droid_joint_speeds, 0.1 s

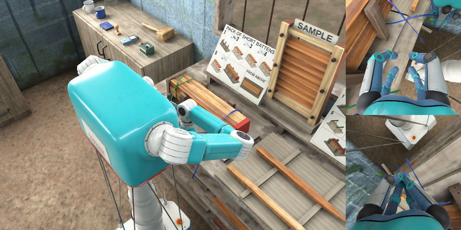R joints 55 20 -78 110 68 -100 100, 251 -66 937, -17 -17 -97, 99 -4 -17, 0, tips 0 -6 125, 5 0 127, 0 6 128, -5 0 127. L joints 24 56 -59 133 42 -45 141, 306 107 971, 26 -66 -70, -49 -72 50, 36, tips 0 25 123, 24 0 123, 0 -25 123, -25 0 123. Torso joints 593. Base. Camera -320 -792 2093, 40 58 -71, 79 -62 -6

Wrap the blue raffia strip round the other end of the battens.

[0.30, 0.22, -0.20, 0.21, 0.04, 0.23, -0.76, 1.00, 0.000, 0.000, 0.000, 0.000, 0.000, 0.000, 0.000, 0.000, 0.000, 0.000, 0.000, 0.000, 0.00, 0.00, 0.00, 0.00, 0.00, 0.00, 0.00, 0.71, 0.000, 0.000, 0.000, 0.000, 0.000, 0.000, 0.000, 0.000, 0.000, 0.000, 0.000, 0.000, 0.002, 0.000, 0.000, 0.00]
